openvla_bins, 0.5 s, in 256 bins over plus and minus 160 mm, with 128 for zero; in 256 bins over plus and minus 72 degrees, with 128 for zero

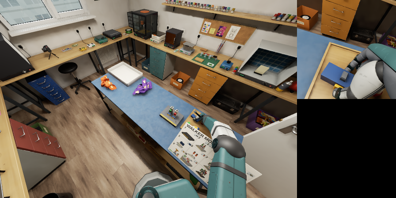R 451 183 952, -30 39 87, 83 -34 45, 20, tips 15 23 125, 15 73 125, 7 44 70. Base. Head 77 52. Camera 1688, 0 -62 -79

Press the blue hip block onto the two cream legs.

128 128 128 131 130 134 15 128 128 128 128 128 128 128 128 128 128 128 128 128 128
